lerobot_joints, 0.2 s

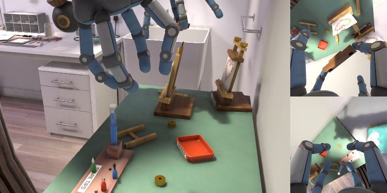R joints 85 45 -108 142 31 -102 -123, 497 -244 1119, 35 0 -94, -93 13 -34, 75, tips 0 -47 179, 48 0 178, 0 47 178, -48 0 179. L joints 52 12 -54 129 23 -115 -68, 582 201 1132, 30 -20 -93, -5 97 -22, 116, tips 0 68 179, 116 0 177, 0 -68 179, -115 0 177. Torso joints 585. Camera 555 -733 1283, -8 92 -39, 100 9 1
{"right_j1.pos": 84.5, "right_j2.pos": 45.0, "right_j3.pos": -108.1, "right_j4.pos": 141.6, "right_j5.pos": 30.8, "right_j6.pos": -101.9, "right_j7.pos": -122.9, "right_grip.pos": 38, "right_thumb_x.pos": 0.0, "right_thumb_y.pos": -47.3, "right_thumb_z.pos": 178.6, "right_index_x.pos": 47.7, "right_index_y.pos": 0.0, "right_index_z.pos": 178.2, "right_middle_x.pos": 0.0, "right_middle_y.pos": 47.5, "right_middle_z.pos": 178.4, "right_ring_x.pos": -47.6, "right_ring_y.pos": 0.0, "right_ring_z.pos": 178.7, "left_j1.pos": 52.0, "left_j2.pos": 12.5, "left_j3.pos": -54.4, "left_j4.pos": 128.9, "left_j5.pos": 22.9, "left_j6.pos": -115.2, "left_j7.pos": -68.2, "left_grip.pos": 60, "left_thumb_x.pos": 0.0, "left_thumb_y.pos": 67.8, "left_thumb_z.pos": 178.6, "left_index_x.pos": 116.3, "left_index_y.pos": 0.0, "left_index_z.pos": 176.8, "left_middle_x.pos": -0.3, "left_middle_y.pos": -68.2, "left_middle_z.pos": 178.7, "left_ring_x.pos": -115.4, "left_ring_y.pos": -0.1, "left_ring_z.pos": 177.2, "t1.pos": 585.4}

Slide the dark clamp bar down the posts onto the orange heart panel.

{"right_j1.pos": 84.6, "right_j2.pos": 45.0, "right_j3.pos": -108.1, "right_j4.pos": 141.6, "right_j5.pos": 30.8, "right_j6.pos": -101.9, "right_j7.pos": -122.9, "right_grip.pos": 39, "right_thumb_x.pos": 0.0, "right_thumb_y.pos": -47.2, "right_thumb_z.pos": 178.5, "right_index_x.pos": 47.7, "right_index_y.pos": 0.1, "right_index_z.pos": 178.2, "right_middle_x.pos": 0.2, "right_middle_y.pos": 48.4, "right_middle_z.pos": 178.4, "right_ring_x.pos": -47.4, "right_ring_y.pos": -0.2, "right_ring_z.pos": 178.7, "left_j1.pos": 54.7, "left_j2.pos": 12.2, "left_j3.pos": -56.7, "left_j4.pos": 129.3, "left_j5.pos": 18.4, "left_j6.pos": -115.1, "left_j7.pos": -77.9, "left_grip.pos": 52, "left_thumb_x.pos": 0.0, "left_thumb_y.pos": 50.2, "left_thumb_z.pos": 175.5, "left_index_x.pos": 115.9, "left_index_y.pos": 0.0, "left_index_z.pos": 176.9, "left_middle_x.pos": -0.2, "left_middle_y.pos": -42.4, "left_middle_z.pos": 173.8, "left_ring_x.pos": -115.1, "left_ring_y.pos": -0.1, "left_ring_z.pos": 177.4, "t1.pos": 585.4}
